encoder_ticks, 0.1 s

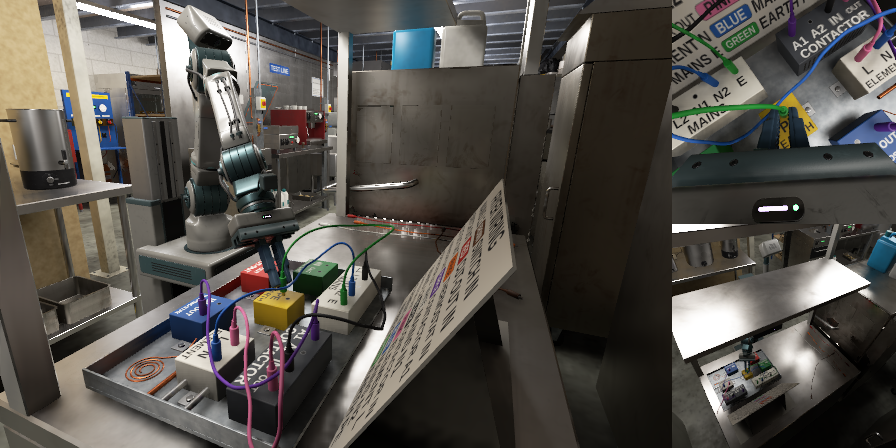R joints 34 22 -5 107 25 16 -31, 547 -354 94, 51 -29 -81, -49 -87 0, 11. Torso joints 438. Base. Camera 865 -839 356, -39 88 -28, 91 41 1
2429,2298,1988,3271,2336,2230,1698,11,438,0,0,2048

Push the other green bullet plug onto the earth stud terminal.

2419,2307,1984,3263,2334,2227,1707,0,438,0,0,2048
